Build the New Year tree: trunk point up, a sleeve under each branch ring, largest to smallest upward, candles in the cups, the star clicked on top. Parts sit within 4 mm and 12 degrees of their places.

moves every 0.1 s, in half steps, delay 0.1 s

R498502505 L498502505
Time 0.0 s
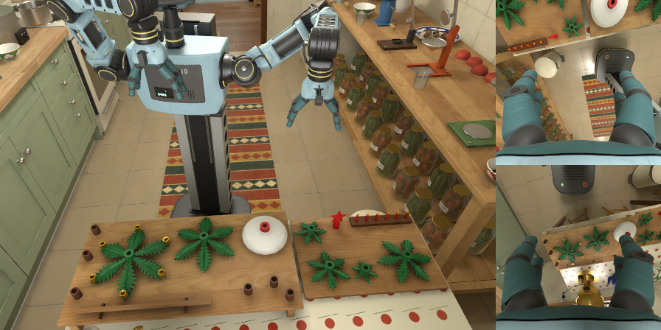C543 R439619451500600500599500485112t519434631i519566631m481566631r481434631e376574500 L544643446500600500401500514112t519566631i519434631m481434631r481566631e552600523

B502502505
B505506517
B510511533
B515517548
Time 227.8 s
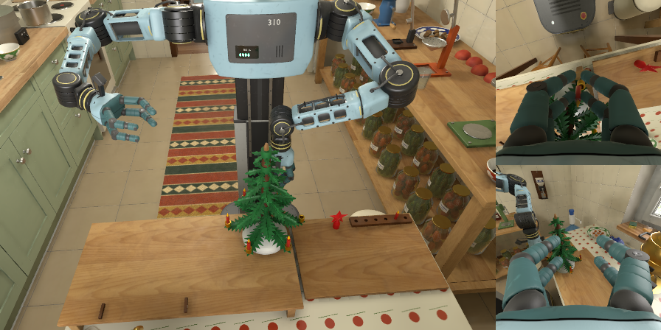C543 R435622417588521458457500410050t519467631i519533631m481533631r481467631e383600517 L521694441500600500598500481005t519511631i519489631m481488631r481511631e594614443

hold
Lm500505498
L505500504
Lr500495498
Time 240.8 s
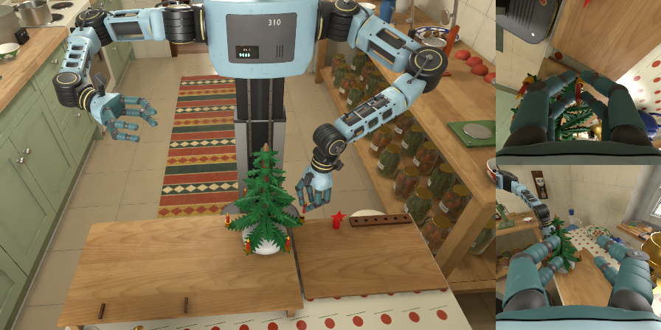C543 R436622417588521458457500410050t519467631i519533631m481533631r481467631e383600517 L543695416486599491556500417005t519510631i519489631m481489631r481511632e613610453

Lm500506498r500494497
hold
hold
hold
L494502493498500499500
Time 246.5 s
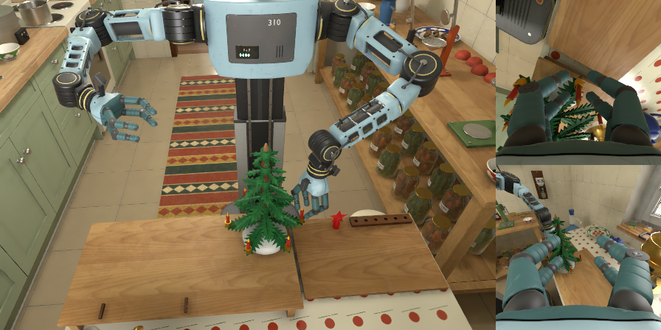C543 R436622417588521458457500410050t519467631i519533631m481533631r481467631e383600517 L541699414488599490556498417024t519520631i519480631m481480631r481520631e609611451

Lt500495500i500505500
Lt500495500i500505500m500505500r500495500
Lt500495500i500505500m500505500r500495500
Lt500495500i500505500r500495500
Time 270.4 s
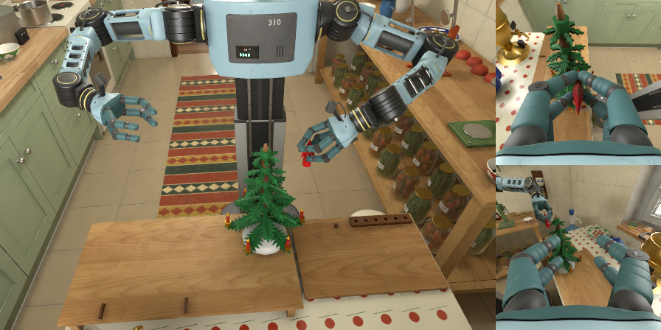C543 R436622417588521458457500410050t519467631i519533631m481533631r481467631e383600516 L534643418419558495494500600000t519506630i519493630m481488630r481513630e630611478

L436372486
L440396488
L449436492
L458472496
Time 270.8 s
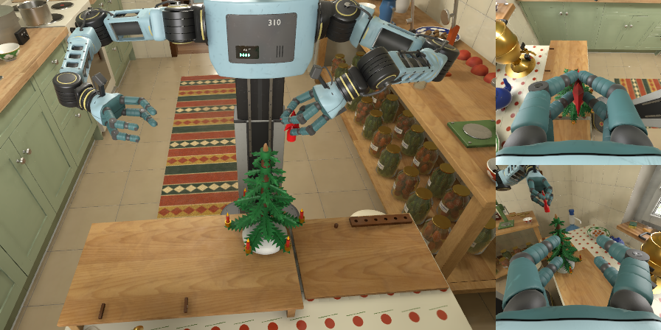C543 R436622417588521458457500410050t519467631i519533631m481533631r481467631e383600516 L522620415418558495494500600000t519506630i519493630m481488630r481513630e624609465

L474494499
hold
hold
hold
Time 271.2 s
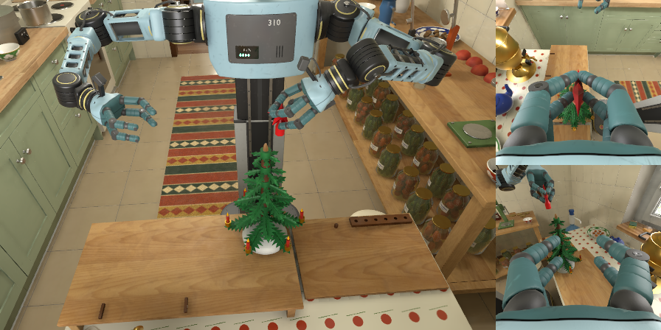C543 R436622417588521458457500410050t519467631i519533631m481533631r481467631e383600517 L516617414418557495494500600000t519506630i519493630m481488630r481513630e620609460

hold
L501500503
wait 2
L486502496
L473504488498500499500e477496474
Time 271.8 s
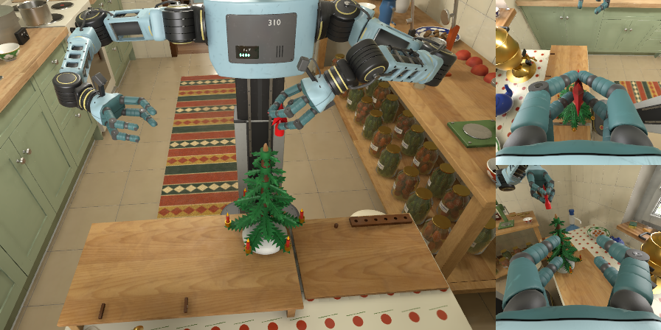C543 R436622417588521458457500410050t519467631i519533631m481533631r481467631e383600517 L516617414418557495494500600000t519506630i519493630m481488630r481513630e619609460

L458508481
L455512477497498497500
L467516485
L484518493
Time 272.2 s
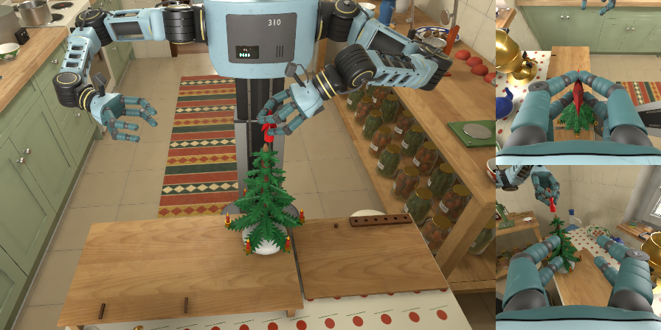C543 R435623417588521458457500410050t519467631i519533631m481533631r481467631e383600517 L508619410419558494493501600000t519506630i519493630m481488630r481513630e614609454

L497520501
L503522503
L505522504
L503522503
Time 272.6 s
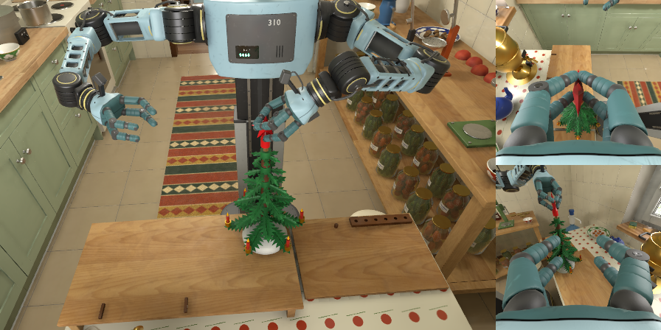C543 R436622417588521458457500410050t519467631i519533631m481533631r481467631e383600517 L507623409419558494493501600000t519506630i519493630m481488630r481513630e613611454

L501520503
L501520503
L503520503
L503522503
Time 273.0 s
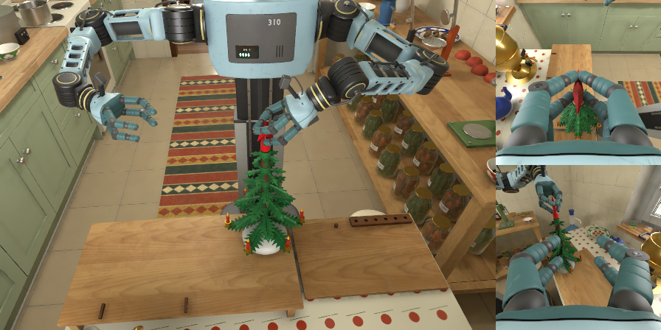C543 R436622418588520458457500410050t519467631i519533631m481533631r481467631e383600517 L507625410419558493493502600000t519506630i519493630m481487630r481513630e614612455

L502524501t500473482i500538468
L501522498
L499514497
L499504497
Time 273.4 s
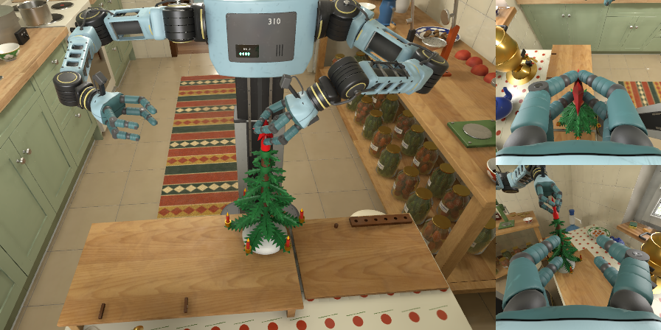C543 R436622418588520458457500410050t519467631i519533631m481533631r481467631e383600516 L508625410419558493493502600000t519506630i519493630m481487630r481513630e614612455

L499494497
L501482498
L501474503
L502472505
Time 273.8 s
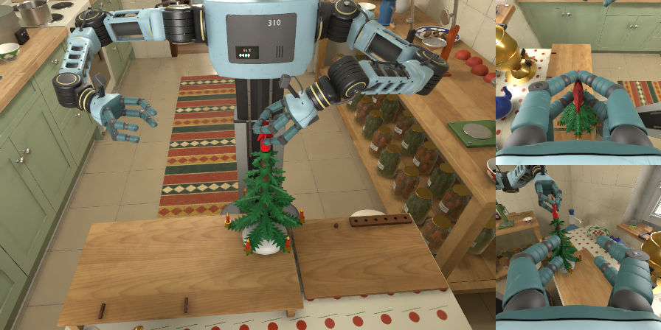C543 R436623417588521458457500410050t519467631i519533631m481533631r481467631e383600516 L507624409419559494493501600000t519506629i519493630m481488630r481513630e613612454

L503480508
hold
hold
hold
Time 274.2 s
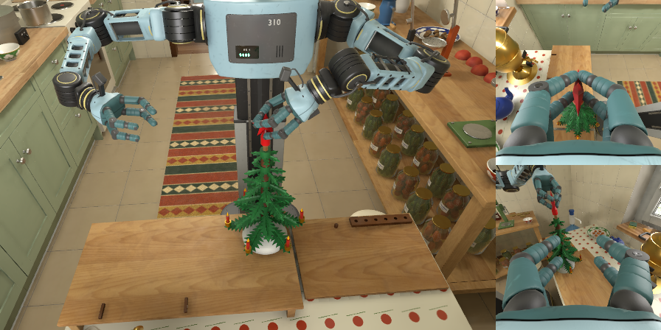C543 R436622418588521458457500410050t519467631i519533631m481533631r481467631e383600517 L507621410419559494493501600000t519506629i519493630m481488630r481513630e613610454

L502498501
hold
hold
hold
hold
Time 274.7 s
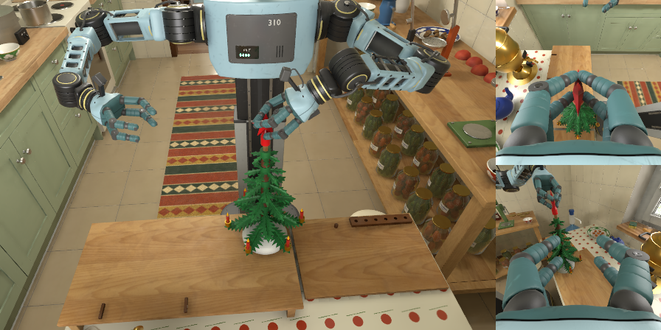C543 R436622417588521458457500410050t519467631i519533631m481533631r481467631e383600517 L507621410419559494493501600000t519506629i519493630m481488630r481513630e613610454

hold
L503500503
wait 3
L503506503
L501514503
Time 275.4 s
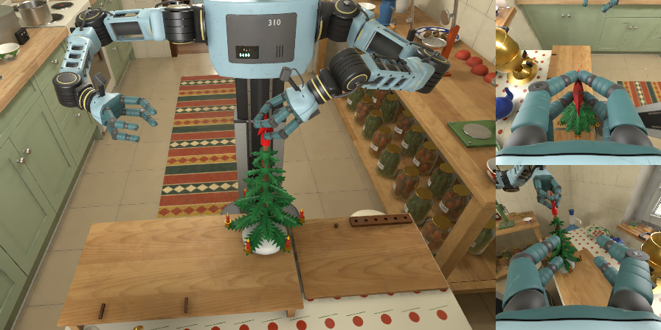C543 R436622417588521458457500410050t519467631i519533631m481533631r481467631e383600517 L507621410419559494493501600000t519506629i519493630m481488630r481513630e613610454

L501518503
L501518503
L503516503
L503512503
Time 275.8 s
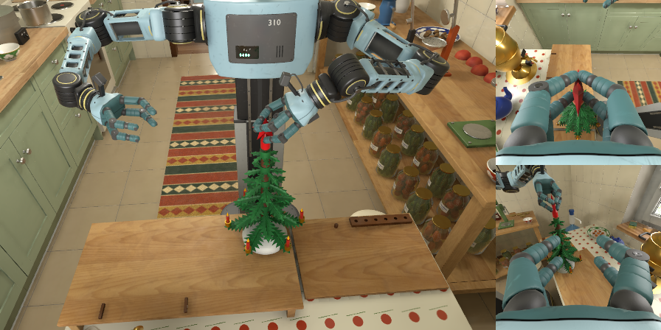C543 R436622417588521458457500410050t519467631i519533631m481533631r481467631e383600517 L507624410419558494493501600000t519506629i519493630m481488630r481513630e614612455

hold
L502502501
hold
hold
hold
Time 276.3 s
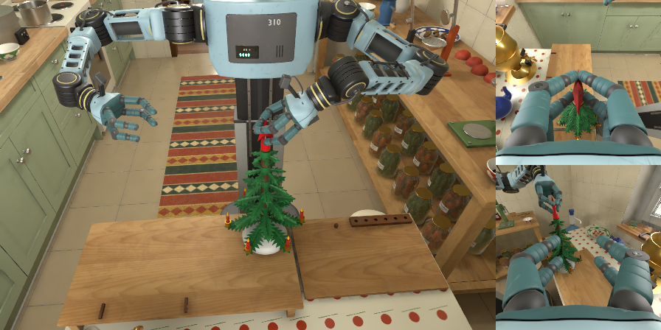C543 R436622417588521458457500410050t519467631i519533631m481533631r481467631e383600517 L507625410419558493493501600000t519506629i519493630m481488630r481513630e614612455

L504502502
L504502500
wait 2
L502502501
hold
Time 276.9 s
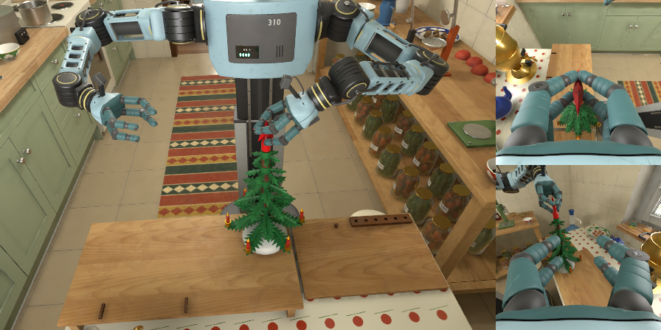C543 R436622417588521458457500410050t519467631i519533631m481533631r481467631e383600516 L508625409419558494493501600000t519506629i519493630m481488630r481513630e614612455

hold
Lt500486492i500522487m500523488r500477488
Lt500501500i500501500m500499500r500499500
Lt500502500i500498500m500498500r500502500
Lt500504500i500496500m500496500r500504500
Lt500512500i500488500m500490500r500510500
Lt499527500i500474499m500477499r500524499
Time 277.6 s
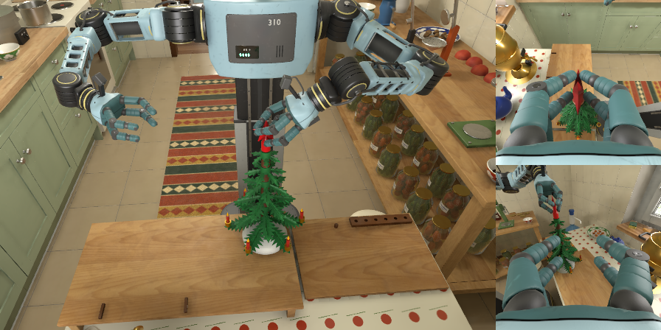C543 R436622417588521458457500410050t519467631i519533631m481533631r481467631e383600516 L508625409419558494493501600005t519510630i519489631m481484631r481516630e614612455

Lt499523501i500477500m500481500r500521500
Lt500514500i500485500m500490500r500510500
Lt500503500i500495500
hold
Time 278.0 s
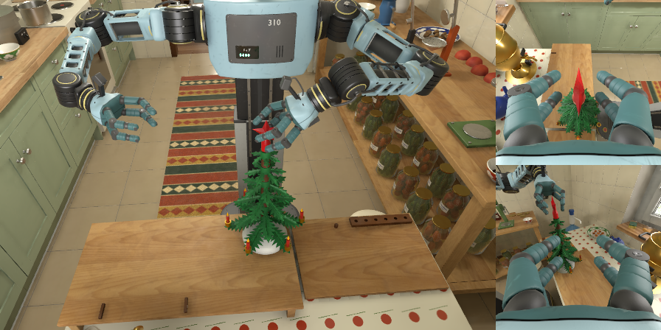C543 R436622417588521458457500410050t519467631i519533631m481533631r481467631e383600517 L508625409419558494493501600051t519534631i519467631m481466631r481535631e614612455

hold
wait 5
L509498504
L521496503
L541492506
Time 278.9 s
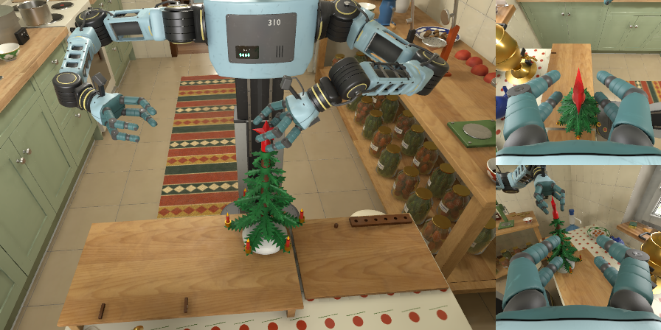C543 R436622417588521458457500410050t519467631i519533631m481533631r481467631e383600517 L508625409419558494493501600050t519533631i519467631m481467631r481534631e614612455

L565488508
L593482509e551480552
L616480511e560474567
L622478512e557472572
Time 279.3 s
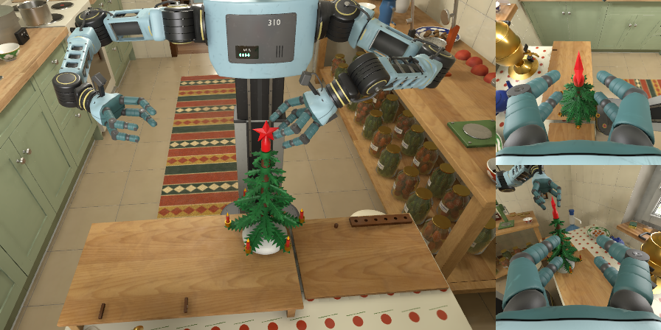C543 R435622417588520458457500410050t519467631i519533631m481533631r481467631e383600517 L520623410419558493493501600050t519533631i519467631m481467631r481534631e620611461

L613478512
L591482508
L566488506
L538494504
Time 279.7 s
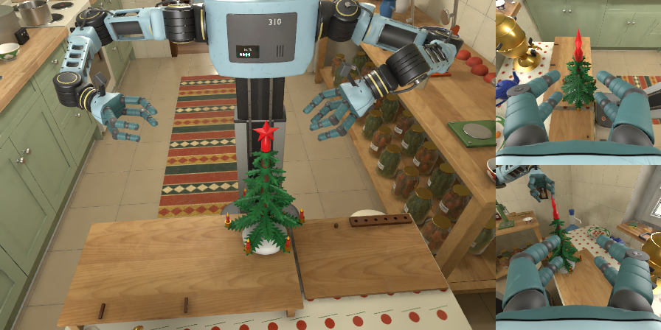C543 R436622417588521458457500410050t519467631i519533631m481533631r481467631e383600516 L539619412419558493493502600050t519533631i519467631m481467631r481533631e629606473

L518496504
hold
hold
hold
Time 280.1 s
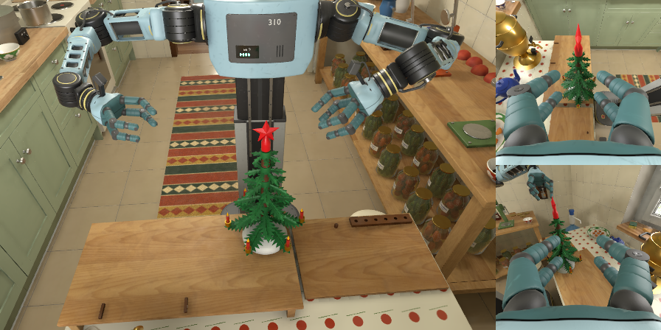C543 R436622417588521458457500410050t519467631i519533631m481533631r481467631e383600516 L543619412419558493493501600050t519533631i519467631m481467631r481533631e631605476

hold
hold
hold
hold
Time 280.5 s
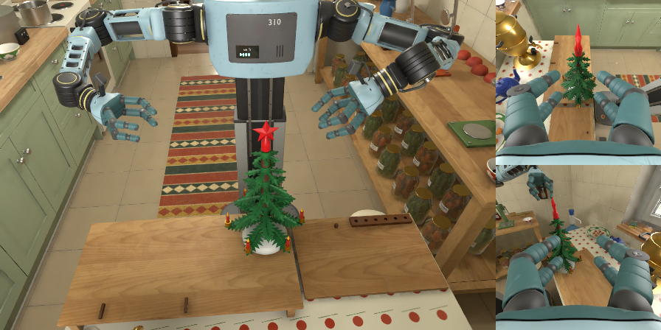C543 R436622417588521458457500410050t519467631i519533631m481533631r481467631e383600516 L543619412419558494493501600050t519533631i519467631m481467631r481533631e631605476

hold
hold
hold
hold
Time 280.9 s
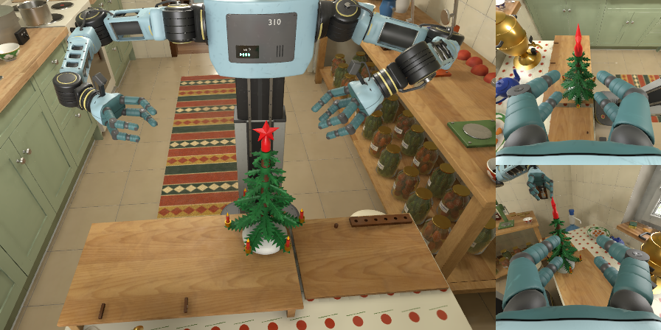C543 R436622417588521458457500410050t519467631i519533631m481533631r481467631e383600516 L543619412419558494493501600050t519533631i519467631m481467631r481533631e631605476

done
